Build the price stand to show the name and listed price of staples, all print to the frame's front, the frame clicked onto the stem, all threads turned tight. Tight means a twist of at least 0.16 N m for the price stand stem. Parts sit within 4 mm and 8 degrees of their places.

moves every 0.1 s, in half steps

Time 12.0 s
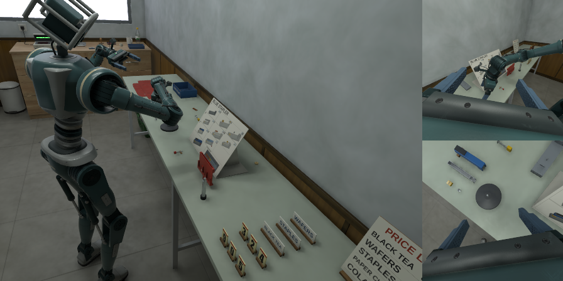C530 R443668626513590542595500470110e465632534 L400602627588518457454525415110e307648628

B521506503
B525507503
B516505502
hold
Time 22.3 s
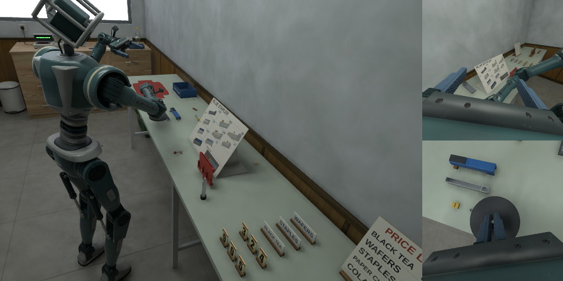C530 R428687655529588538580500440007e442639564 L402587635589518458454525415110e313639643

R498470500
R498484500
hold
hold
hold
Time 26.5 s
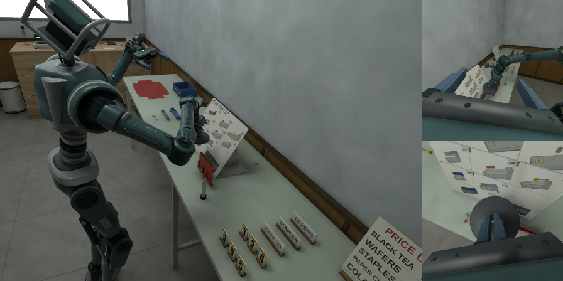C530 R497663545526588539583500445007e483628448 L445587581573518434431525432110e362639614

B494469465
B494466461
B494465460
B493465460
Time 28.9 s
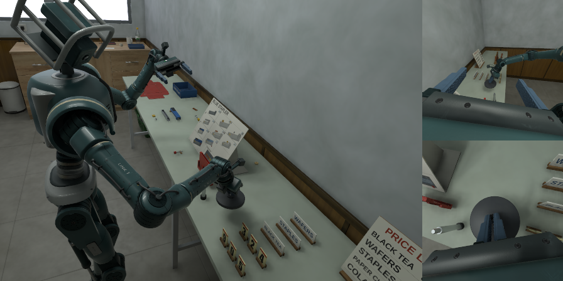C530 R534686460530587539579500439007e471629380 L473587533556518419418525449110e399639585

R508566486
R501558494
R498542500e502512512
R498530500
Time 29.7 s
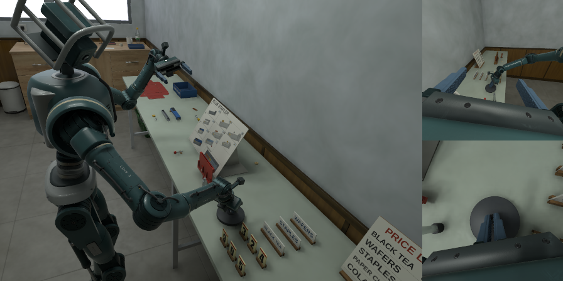C530 R535704459529587539580500440007e469635384 L473587533556518419418525449110e399639585

hold
hold
hold
hold
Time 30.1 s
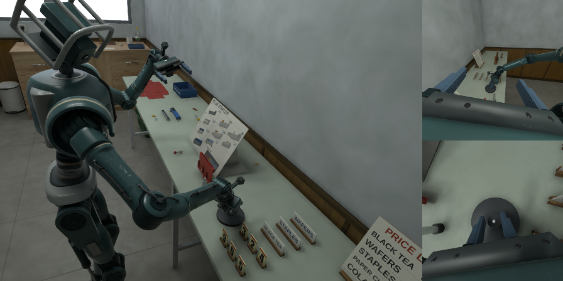C530 R536704459529587539580500440038e469635384 L472587533556518419418525449110e399639585

hold
hold
hold
R500492500
R500480500
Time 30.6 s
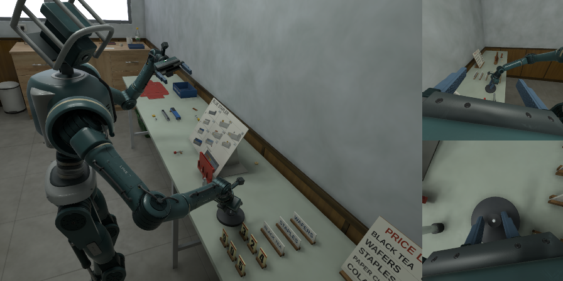C530 R535704459529587539580500440038e469635384 L472587533556518419418525449110e399639585

R498460502
R493446505496500503507
R481434516491498508500
R468430524486496511500
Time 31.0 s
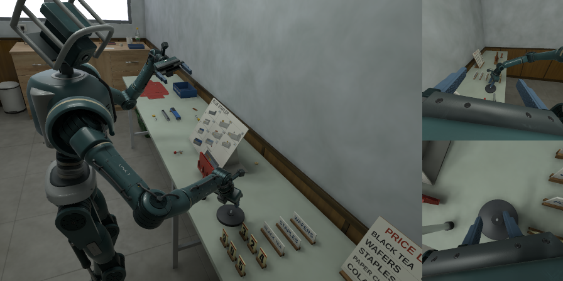C530 R534693460527589537581500441045e471631383 L472587533556518419418525449110e399639585

R454430535480496514500
R443434545477496516500
R436442550473494519500
R432452553471494521500
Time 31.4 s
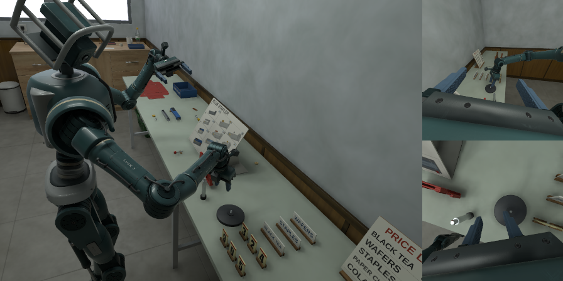C530 R523679468517596522582499443045e477627389 L472587533556518419418525449110e399639585

R429466558473494521500
R429480558475494521500e530494578
R438496548479494516500e523496569
R452508537484496513500
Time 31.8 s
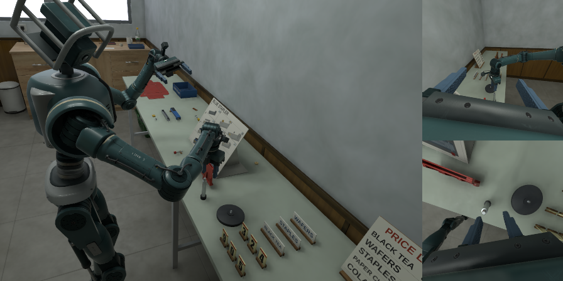C530 R509674479504600505585499447045e483626405 L472587533556518419418525449110e400639585

R471516521491498508500
R488516510
R496510503498500502500
hold
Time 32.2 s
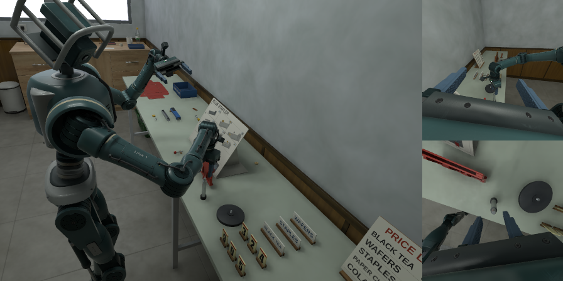C530 R505677482500600500585500447045e484628409 L472587533556518419418525449110e400639585

R500500500500500500500
hold
R502504500
R504522499
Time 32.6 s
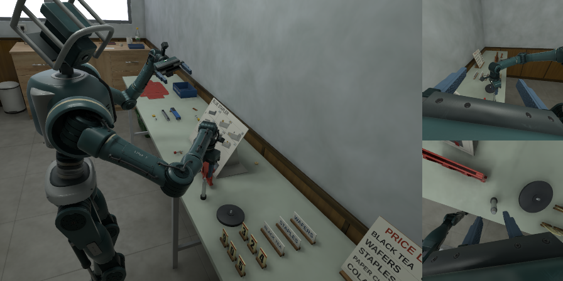C530 R505677482500600500585500447045e484628409 L472587533556518419418525449110e400639585

R504542499
R504558499
R506566499
R506564499
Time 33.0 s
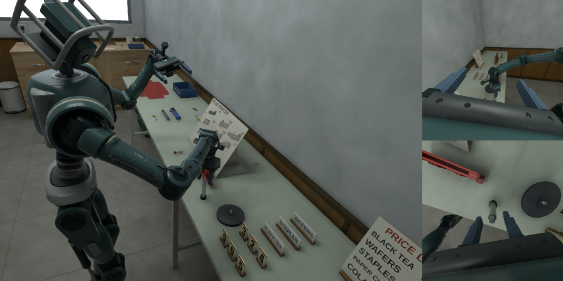C530 R506686482500600500585500447045e482632410 L472587533556518419418525449110e400639585

R504554499
R500536500
R498522500
R500510500
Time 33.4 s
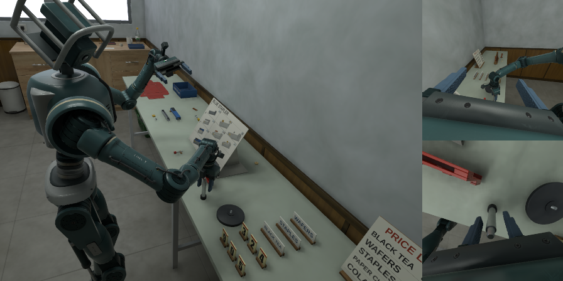C530 R506696482500600500585500448045e480635411 L472587533556518419418525449110e400639585

hold
hold
R500498500500500500460
R500498500500500500460
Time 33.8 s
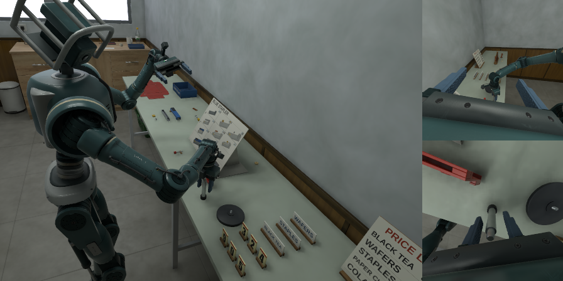C530 R506697482500600500585500448045e480635411 L472587533556518419418525449110e400639585

R500498500500500500460
R500500500500500500464
hold
hold
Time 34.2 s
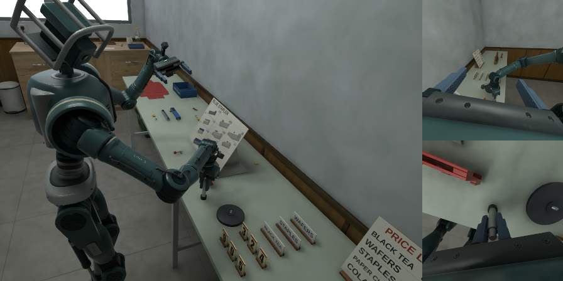C530 R506697482500600500585500448017e480635411 L472587533556518419418525449110e400639585

R502498500
R502492500
R502482500
R500462500500500498500
R500448500
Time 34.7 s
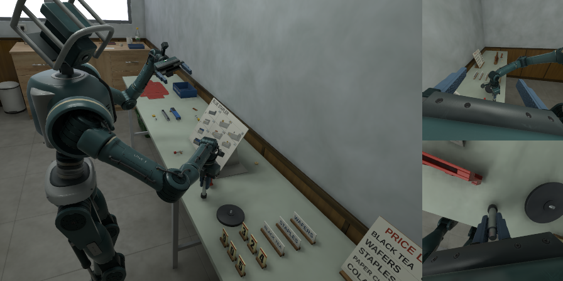C530 R507693482500600500585500448017e481634410 L472587533556518419418525449110e400639585

R498450500
R500462500
R500478500
hold
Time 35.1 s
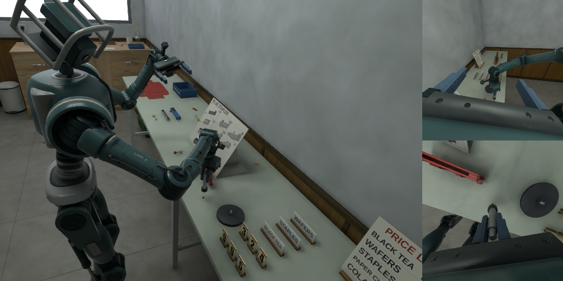C530 R507685482500600500585500448017e482631410 L472587533556518419418525449110e400639585

hold
hold
R509496492500492500500
R518490485500484500500
R530484474500476500500e507476482
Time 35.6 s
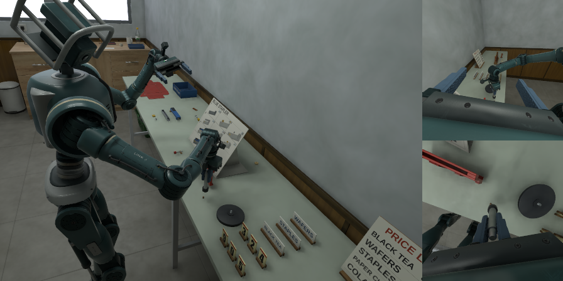C530 R508684480500600500588500452017e482630409 L472587533556518419418525449110e400639585

R539480467500468500500
R544478462500464500500
R546478461500462498500
R547480459500462498500
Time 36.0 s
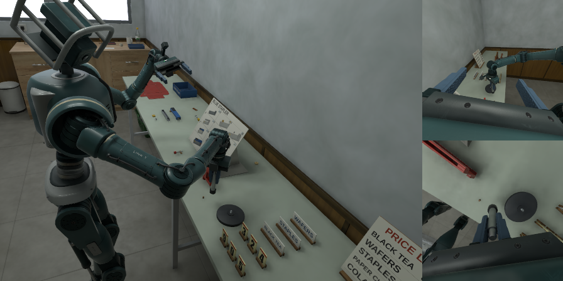C530 R516680474500600500596500472017e484625405 L472587533556518419418525449110e399639585

R547484459502462498500
R547492459502462498500
R549498458500462498500
R547504459500462498500
